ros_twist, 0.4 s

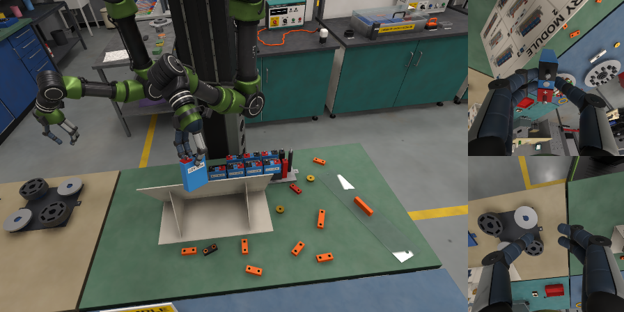R 340 -440 264, 0 0 -100, -31 95 0, 38, tips 0 -28 146, 12 26 147, -12 26 146. L 420 151 368, 30 6 -95, 42 89 19, 20, tips 0 19 144, 12 -17 146, -12 -18 146. Base. Camera 869 449 859, -68 -26 -69, -30 95 -7

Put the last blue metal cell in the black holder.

right_twist: {linear: {x: 0.000, y: -0.001, z: 0.000}, angular: {x: 0.00, y: 0.00, z: 0.00}}
right_gripper: {position: 0.037}
right_thumb: {thumb_x: 0.000, thumb_y: 0.000, thumb_z: 0.000}
right_index: {index_x: 0.000, index_y: 0.000, index_z: 0.000}
right_middle: {middle_x: 0.000, middle_y: 0.000, middle_z: 0.000}
left_twist: {linear: {x: -0.173, y: -0.087, z: -0.092}, angular: {x: 0.13, y: 0.18, z: -0.55}}
left_gripper: {position: 0.005}
left_thumb: {thumb_x: 0.000, thumb_y: 0.000, thumb_z: 0.000}
left_index: {index_x: 0.000, index_y: 0.000, index_z: 0.000}
left_middle: {middle_x: 0.000, middle_y: 0.000, middle_z: 0.000}
cmd_vel: {linear: {x: 0.000, y: 0.000}, angular: {z: 0.000}}
